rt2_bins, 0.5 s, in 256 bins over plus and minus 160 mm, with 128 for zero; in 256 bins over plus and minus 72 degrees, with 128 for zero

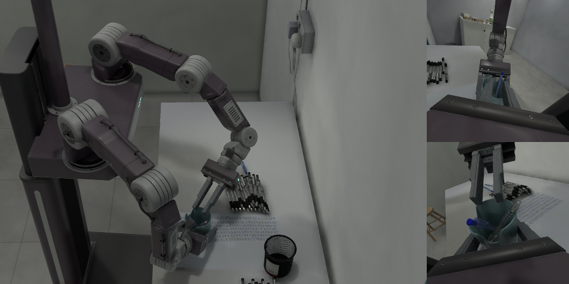R 370 -186 39, 30 81 -50, 94 -34 0, 79. L 372 -185 129, -45 -78 -42, -87 50 1, 24. Camera 457 -1340 1485, -3 73 -68, 100 6 2

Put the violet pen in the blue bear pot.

0 128 128 128 128 128 128 0 129 131 136 128 128 128 199
